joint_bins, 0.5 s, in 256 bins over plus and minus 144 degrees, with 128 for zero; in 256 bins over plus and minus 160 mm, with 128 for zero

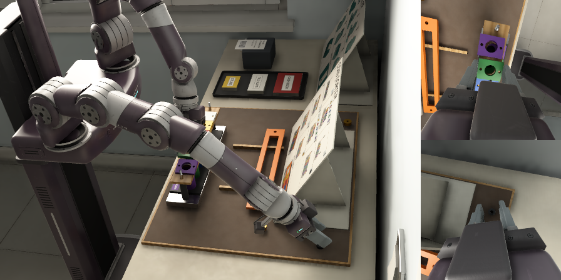R joints 14 79 10 37 47 30 -73, 727 -267 56, 57 24 -79, 39 -92 0, 37. L joints -33 3 61 85 42 25 -94, 343 -69 139, 0 -34 -94, -100 0 0, 55. Torso joints 745. Base. Camera 804 -1191 1071, -26 75 -60, 96 24 -12

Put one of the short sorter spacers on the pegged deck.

128 131 128 125 129 128 127 99 128 129 130 127 130 126 125 123 128 128 128 128
